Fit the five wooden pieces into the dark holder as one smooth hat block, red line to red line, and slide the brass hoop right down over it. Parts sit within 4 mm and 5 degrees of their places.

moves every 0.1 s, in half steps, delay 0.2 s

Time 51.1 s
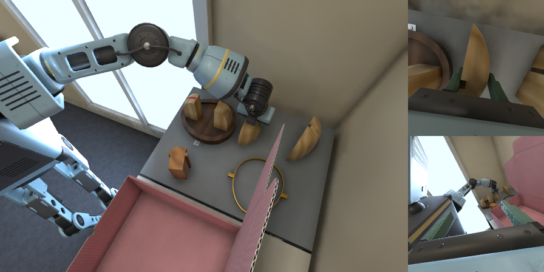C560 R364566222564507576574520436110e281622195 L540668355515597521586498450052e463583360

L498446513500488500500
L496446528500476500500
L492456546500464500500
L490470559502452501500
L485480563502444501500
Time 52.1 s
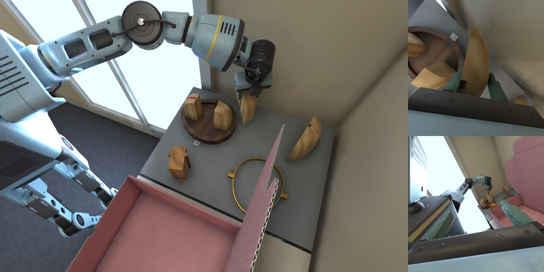C560 R364566222564506576574520436110e281622195 L532651377497597524598498521052e459579372

Re499500498 L455486523501444502500e483484534
L453488518502450501500e481472528
L453486511502454499500e482462524
L446484507500452500500e478448519
L437488503501448502500
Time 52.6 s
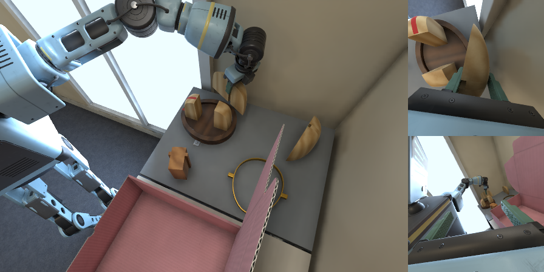C560 R364566222564507576574520436110e281622194 L519648385486597519575498567052e454573382

L439500499501454502500
L448518494501464502500
L464534490501478502500
L479544485501490502500
L489542484
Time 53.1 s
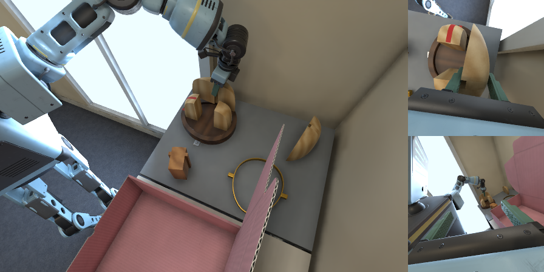C560 R364566222564507576574520436110e281622194 L505651385480597511545499589052e449563385

L493532490500500500500
L496518493
L497510497
L499504498
hold
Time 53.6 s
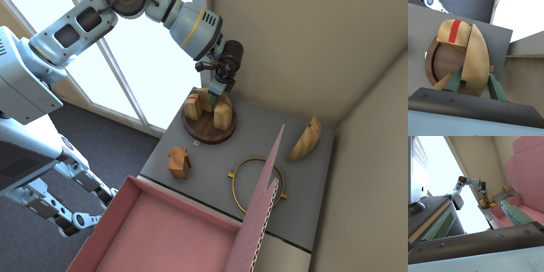C560 R364566222564507576574520436110e281622194 L503660382479597511543499590052e450566384

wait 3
L500498500
L500500500501498498500
L500502500
L498506501502498499500
L500510500
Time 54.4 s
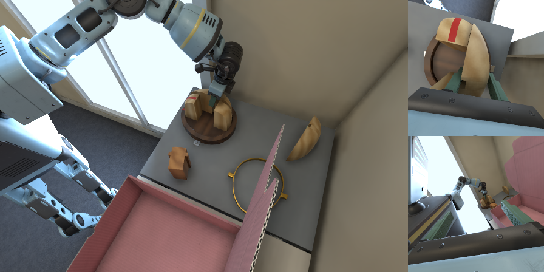C560 R364566222564507576574520436110e281622194 L504660382481597512543498590052e450566384

L500510500
L500508500
L500504500
L500502500
hold
